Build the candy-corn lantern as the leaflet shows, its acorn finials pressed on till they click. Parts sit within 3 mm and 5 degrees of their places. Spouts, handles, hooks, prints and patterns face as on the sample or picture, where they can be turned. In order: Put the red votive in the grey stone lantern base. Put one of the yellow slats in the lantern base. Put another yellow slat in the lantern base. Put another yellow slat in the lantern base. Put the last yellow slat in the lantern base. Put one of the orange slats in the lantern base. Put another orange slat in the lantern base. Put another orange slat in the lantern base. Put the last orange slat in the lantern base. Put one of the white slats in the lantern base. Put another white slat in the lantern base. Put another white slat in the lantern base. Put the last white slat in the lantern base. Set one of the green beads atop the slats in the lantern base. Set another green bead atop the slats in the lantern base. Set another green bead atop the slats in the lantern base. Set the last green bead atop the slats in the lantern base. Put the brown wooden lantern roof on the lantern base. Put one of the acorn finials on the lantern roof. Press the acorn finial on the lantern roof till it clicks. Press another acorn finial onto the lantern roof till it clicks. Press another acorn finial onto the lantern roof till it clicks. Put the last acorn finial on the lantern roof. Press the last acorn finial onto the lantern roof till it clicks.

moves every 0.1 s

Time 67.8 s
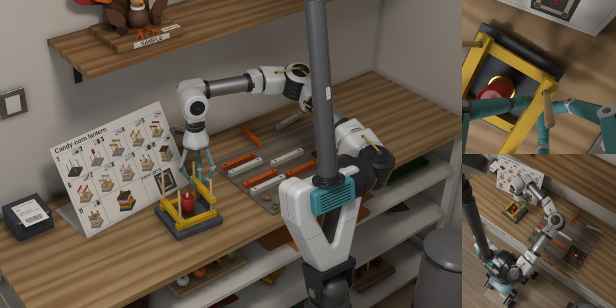C535 R473847705502600498585500553010t500485697i503509695m496509696e553776744

R500535499t500499500i500500501m499500500
R500520499t500499500i501500500m499500500
Rt500499500i501501500m499501500
Rt500499499i502501499m499501499
Rt500497500i503501500m498501500
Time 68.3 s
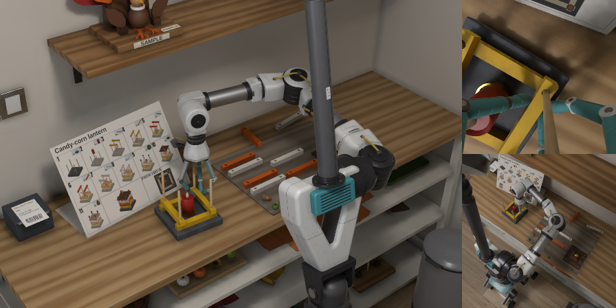C535 R473856705502600498585500553016t500481697i505511696m493511696e552780745

Rt500497500
Ri504501501m497501501
Rt500498501i508501502m492501502
Ri510501502m490501502
Rt500499501i509500502m491500502
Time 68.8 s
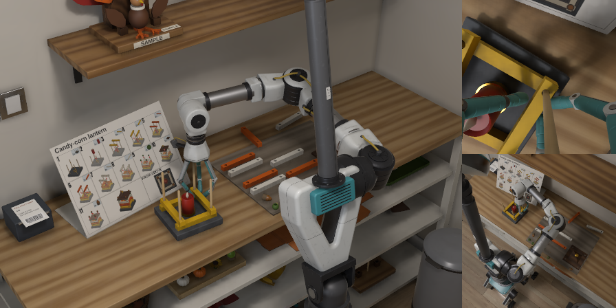C535 R473856705502600497585500553027t500477698i514512697m486512698e552780745

Rt500499501i506500502
Rm497500501
hold
R500491499i501500500
R500476499
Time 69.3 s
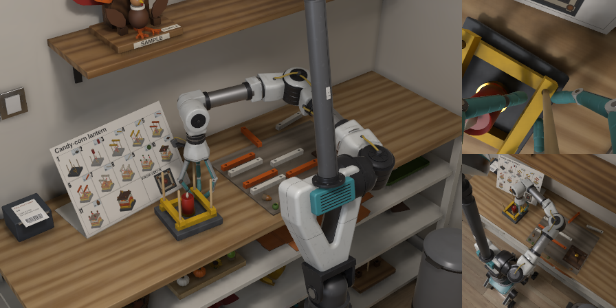C535 R473855705502600497585500553034t500476699i520512699m480512699e552780745

R500456499
R500438498
R500428498
R500427498
R504436500500501500500
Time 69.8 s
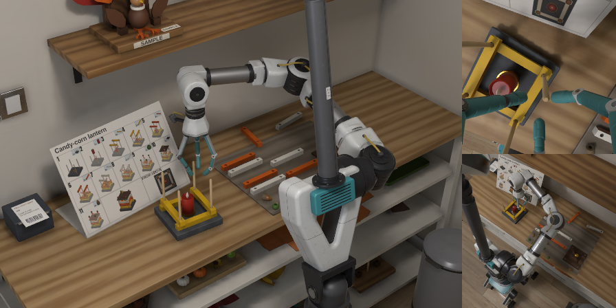C535 R473830705501600498585500553035t500476699i521512699m480512699e553769742

R510452504500505500500
R524471511500511500500
R541490521500519499500e541492519
R555503529501525499500
R565511534501529499500
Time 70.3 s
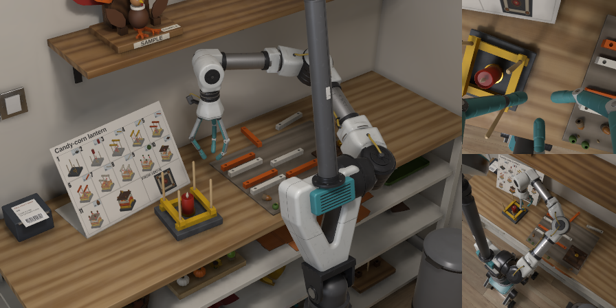C535 R484822711501600498593500538035t500476699i521512699m480512699e565763746

R570515535501531499500
R571518536501531499500
R571519536501532499500e578511519
R571520536501532499500e580513515
R571521536501532499500e581515509
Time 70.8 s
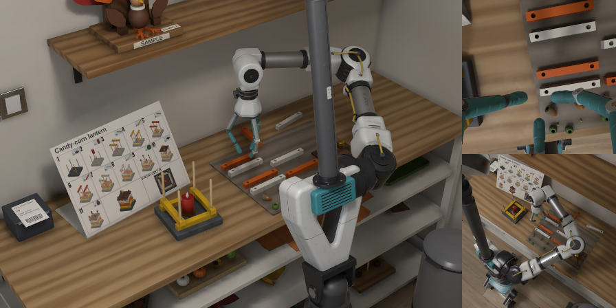C535 R516830728500600499599500490035t500476699i521512699m480512699e596766755

R570523535500531499500e580520504
R569524535500531499500e579522499
R569526535501532499500
R569527534501532499500
R568530534501532499500
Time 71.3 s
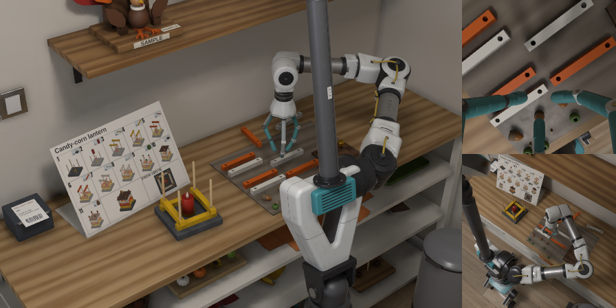C535 R544841743500600499585500448035t500476699i521512699m480512699e629775755

R562533531501530499500
R552537526501527499500
R537536518501523500500
R522533510501517500500e524517490
R511524505501512500500e513510494
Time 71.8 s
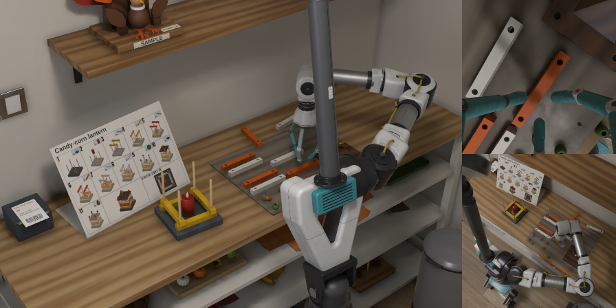C535 R562855752500600500563500422035t500476699i521512699m480512699e650787749

R504514501
R501505499
hold
hold
hold
R500507499
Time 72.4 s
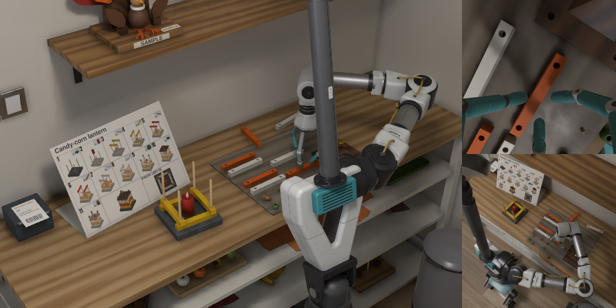C535 R562858753500600500560500420035t500476699i521512699m480512699e651787748

R500514499500500499500
R500519499
R500518499
R500512498500500500500
R500506498
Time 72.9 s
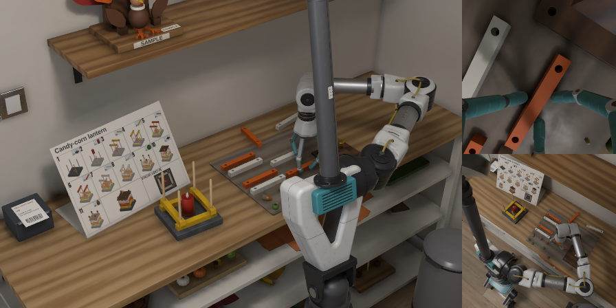C535 R562864753501600500560500420035t500476699i521512699m480512699e651790749

hold
Rt500502500i498499500m502498500
Rt500508500i493496500m507496500
Rt500501500i499499500m501499500
Rt500511497i486491495m514492495
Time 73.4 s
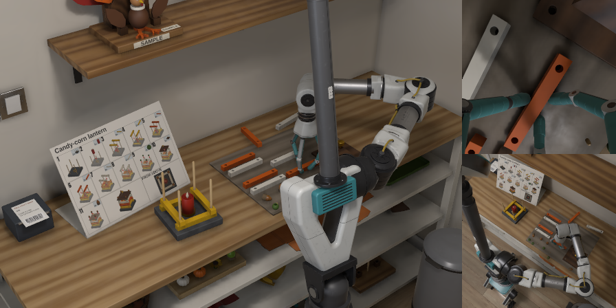C535 R562865753500600500560500420026t500481699i517510699m484510700e651790749

Rt500526489i468481484m532481484
Rt500542480i451471470m549471470
R500499499t500544478i462472475m538472474
Rt500542480i461472474m539472473
hold
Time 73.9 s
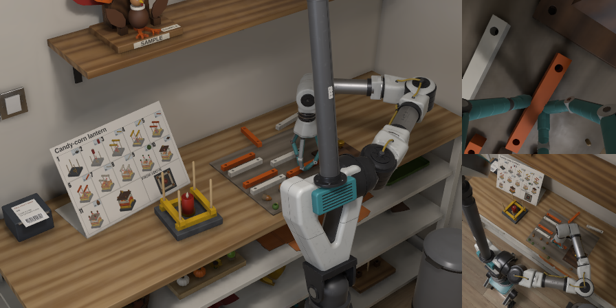C535 R562865753500600500560500420010t500484697i504508695m497509695e651790749

Rm538471473
hold
Ri461471473
hold
R499492499
R499479499
R495464494
